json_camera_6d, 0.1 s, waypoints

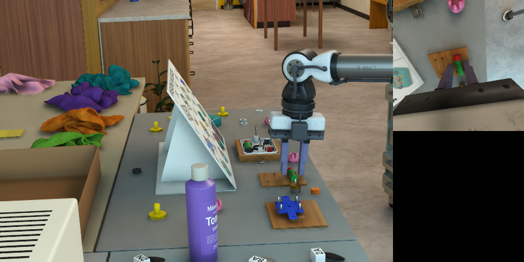R 206 81 1337, -4 96 29, 100 3 3, 26. Base. Camera 497, -4 -96 -29
{"arm": {"position": [0.206, 0.081, 1.337], "rotation": [-0.018, -0.291, 0.956, 0.999, 0.029, 0.028], "gripper": 0.026}, "base": [0.000, 0.000, 0.000]}

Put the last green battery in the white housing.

{"arm": {"position": [0.206, 0.080, 1.336], "rotation": [-0.006, -0.289, 0.957, 0.999, 0.033, 0.017], "gripper": 0.009}, "base": [0.000, 0.000, 0.000]}
